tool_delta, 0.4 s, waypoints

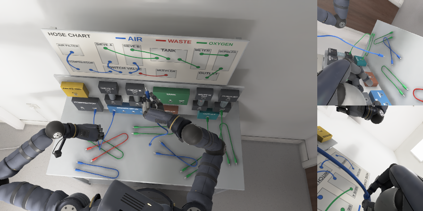R -42 795 405, -27 3 96, -96 1 -27, 1, tips 14 36 124, 16 60 126, 7 45 63, -10 43 56, -22 42 51. L -299 1073 346, 11 90 41, -97 0 25, 19, tips 15 -23 124, 15 -71 125, 6 -44 74, -10 -40 66, -22 -39 60. Base. Camera 1442, 0 91 42, 100 1 0

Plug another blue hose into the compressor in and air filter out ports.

R500500500500500500499t501515495i502484494m500500500r500500500l500500500 L491426563490541481502t500502500i500499500m500500500r500500500l500500500 B500500500
